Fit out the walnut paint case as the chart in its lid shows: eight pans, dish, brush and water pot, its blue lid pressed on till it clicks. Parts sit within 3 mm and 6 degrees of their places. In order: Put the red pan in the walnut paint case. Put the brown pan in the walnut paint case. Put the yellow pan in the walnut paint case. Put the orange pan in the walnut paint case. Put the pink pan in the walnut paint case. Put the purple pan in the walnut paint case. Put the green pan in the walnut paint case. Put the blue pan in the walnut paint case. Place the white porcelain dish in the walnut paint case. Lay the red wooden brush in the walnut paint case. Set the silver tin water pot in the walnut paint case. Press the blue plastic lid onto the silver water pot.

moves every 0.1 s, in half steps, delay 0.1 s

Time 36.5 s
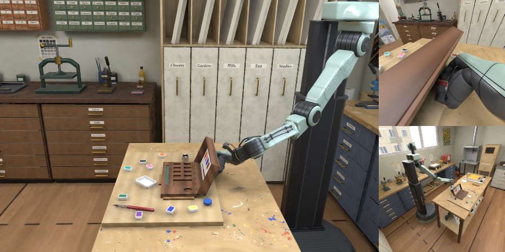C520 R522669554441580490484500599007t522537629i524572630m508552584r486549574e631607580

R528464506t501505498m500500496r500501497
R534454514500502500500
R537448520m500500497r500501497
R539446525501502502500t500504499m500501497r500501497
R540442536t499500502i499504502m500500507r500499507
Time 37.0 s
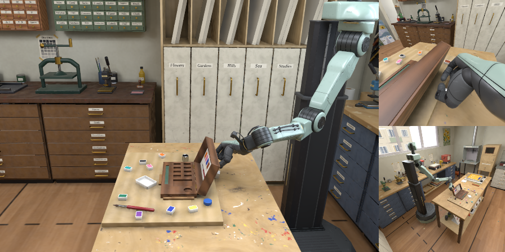C520 R530657557441580490484500599000t523541627i525568628m508553578r486550570e639615585

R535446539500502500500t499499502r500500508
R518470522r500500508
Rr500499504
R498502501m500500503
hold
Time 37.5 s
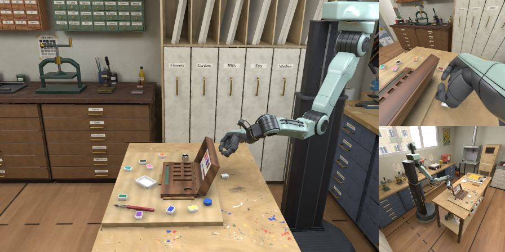C520 R536648563441580491485500599003t522540629i524573631m508552586r486549579e645621590

Rm500500503
Rt500498500i500501500m500500502
R504502500t500495500i499505500
R506510499501500497500t500491502i499508500
R514526497503498496500t500493501
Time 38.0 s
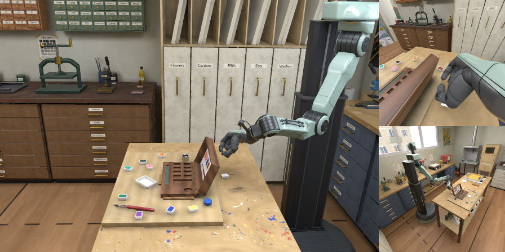C520 R537649563441580491485500599007t522537629i524575631m508552589r486548579e645621590

R524542495504498494500t500496500
R535558494503498492500
R538564492505496491500t500500499
R535560494505496493500
R527548496504498494500
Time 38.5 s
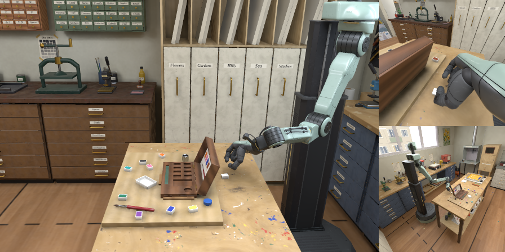C520 R545663561446584493483497598015t522532629i523581631m508552589r486548579e650623592

R518532496502498495500
R508516498
R503504501
hold
R500500500
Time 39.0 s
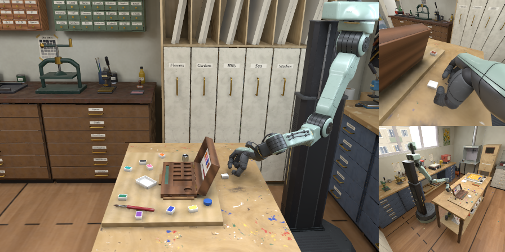C520 R548669561449586493482497598015t522532629i523581631m508552589r486548579e652624592

hold
R499500498
R493506499
R485514496
R478522495500502500500
R473526495
R482522495
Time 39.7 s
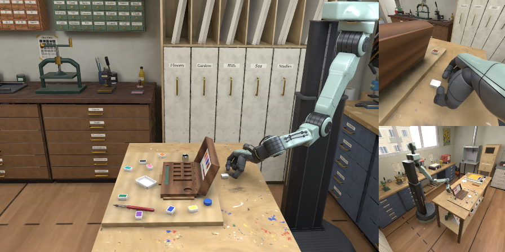C520 R545673560449586494482497598015t522532629i523581631m508552589r486548579e649622590

R495516498t500502500i500498500
R500508500t500505500i500495500
R501504502
Ri500495500
R500502500i500495500
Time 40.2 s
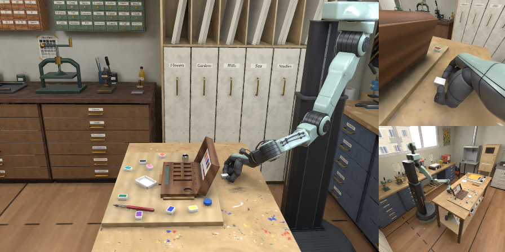C520 R543676560449586494482497598010t522536629i523577631m508552589r486548579e646621589

Rt500497500i500499500
Rt500499499i500498499m500500499r500500499
Rt501502498i501497498m500500496r500500496
Ri501496498
R500498500t501505499i501495498m500500496r500500496
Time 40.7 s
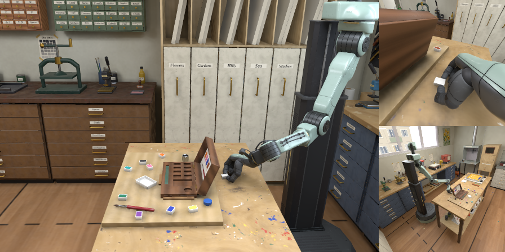C520 R543677560449586494482497598009t522535628i524574630m508552588r486548578e646621589

R502496499t500504499m500500496r500500497
R502490499m500500496r500500497
R503478501501498497500m500500496r500501497
R503468505503494492500m500500496r500501497
R502468513504490485500m500500496r500501497
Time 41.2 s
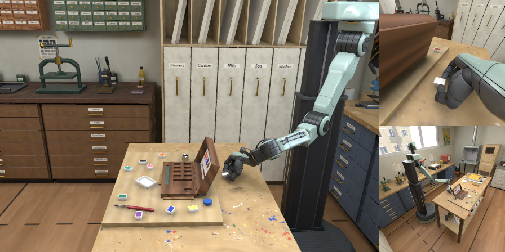C520 R543674560449586494482497598007t522537628i524573630m508552581r486548573e647621589

R501472520505486478500
R503482523507482474500m500501498r500501497
R503492525508480471500
R505498524510480471500
R505498524511480472500m500501499r500502499
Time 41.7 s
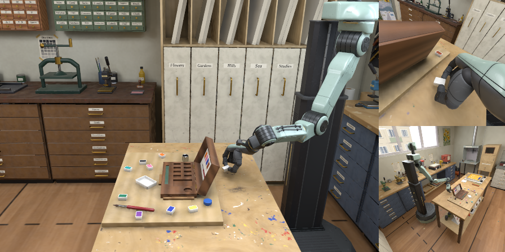C520 R545669565470595493467497594007t522537628i524573630m508553577r486550568e645622593

R503498525512480474500
R503498525514480473500
R505498524515480472500
R504498522516480474500
R503498523517480476500
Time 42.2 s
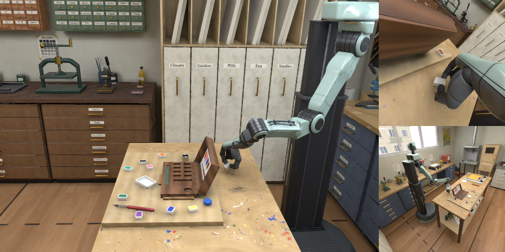C520 R548669572497600501448497585008t522537628i524573630m508554576r486552567e641620594

R503500525517480476500
R505500524520480477500
R504498522521480479500
R504498522521480479500
R505500524521480479500
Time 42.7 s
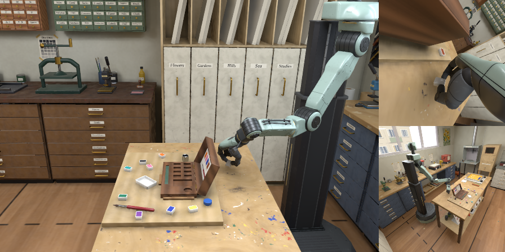C520 R549668580518596520432497573008t522537628i524573630m508554576r486552567e637617593

R505500524523480480500
R504498522525480483500
R504498522525480483500
R504500522525480483500
R504500522526480485500
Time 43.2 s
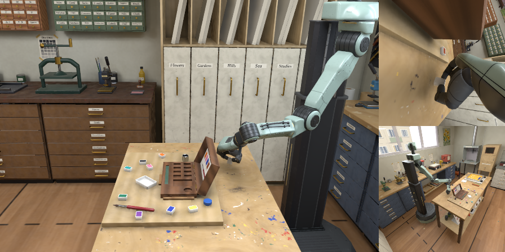C520 R551667587529584546418497558008t522537628i524573630m508554576r486552567e635615592

R507502523527478487500
R507502523527478487500
R506500521528480489500
R505504520525482492500
R504512518521484492500
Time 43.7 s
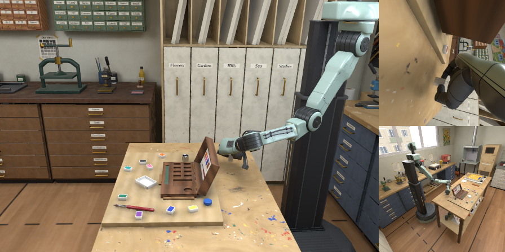C520 R553667595528565571408497539008t522537628i524573630m508554576r486552567e637617591

R504516513515490495500
R503518505508494498500
R501516502504496498500
R500510500
hold
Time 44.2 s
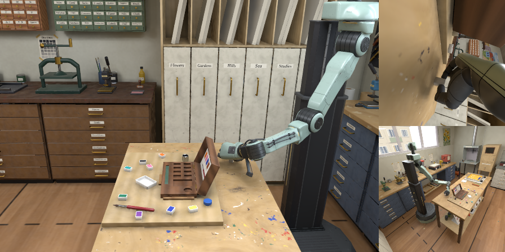C520 R553670598524554581405497530008t522537628i524573630m508554576r486552567e639618592

hold
hold
R500502500
R500504500t500503499i500496499
Rt500501500i500499500
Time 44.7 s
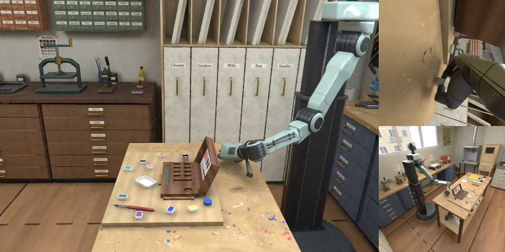C520 R553671598524554581405497530008t522537628i524573630m508554576r486552567e639618591

Rt500499500i500501500
hold
Rt500499500
Rt500499500i500501500
Rt500496500i500503500
Rt500495500i499504500
Rt500497500i499504500m500499502r500499502
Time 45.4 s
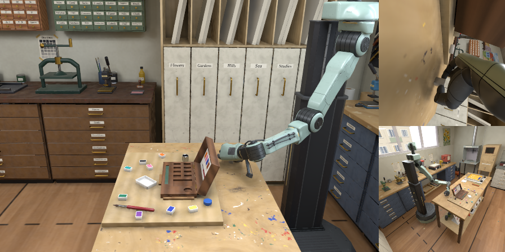C520 R553671598524554581405497530013t522533628i524576631m508554576r486552567e639618591

Rt500501500m500499506r500498506
Rt500501500i500503500m500498509
R501498502496500502500t500499500i500503500m500499509r500499506
R501498502491500504500m500500507r500499506
R501498502481500507500r500499506
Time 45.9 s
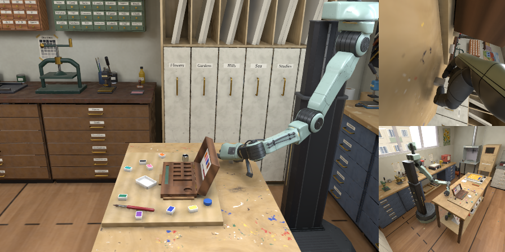C520 R553671598523556579405497530016t522531628i523582631m508552586r486550574e640618592

R502498504470498508500m500500503r500499504
R503496505467498510500
R503496505465500511500m500500501
R502498504465500511500
R502500504466498512500
